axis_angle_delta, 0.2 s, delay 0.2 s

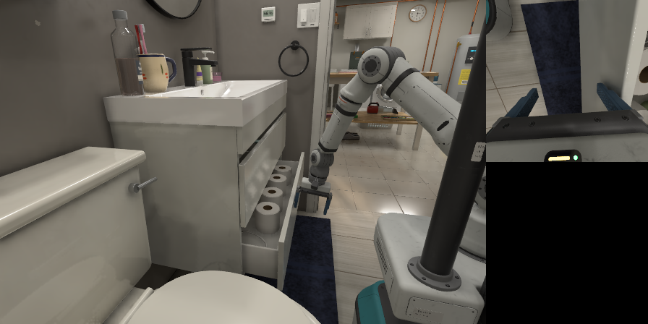R 387 406 414, 0 13 -99, 0 99 13, 109. Camera -583 396 969, 90 27 -35, 28 -96 -2

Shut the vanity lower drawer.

position: 0.0 8.5 -0.7; rotation: 1.00 -0.01 0.07 7.9; gripper: 11.0
